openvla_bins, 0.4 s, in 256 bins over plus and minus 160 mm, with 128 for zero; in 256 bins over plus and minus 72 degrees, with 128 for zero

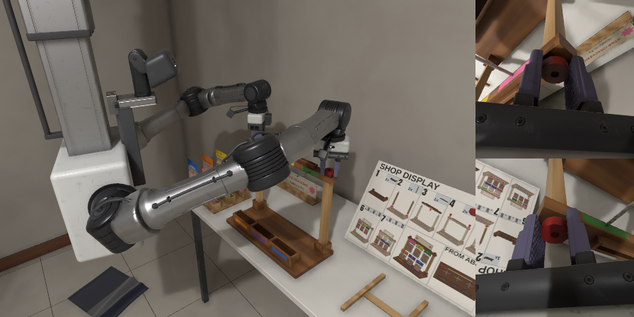R 272 34 994, 5 90 44, -96 -9 28, 26. L 76 -76 1237, 5 90 44, 30 -43 85, 27. Camera 801, -4 -90 -44

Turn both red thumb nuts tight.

128 127 128 128 128 128 112 128 128 128 128 128 128 113
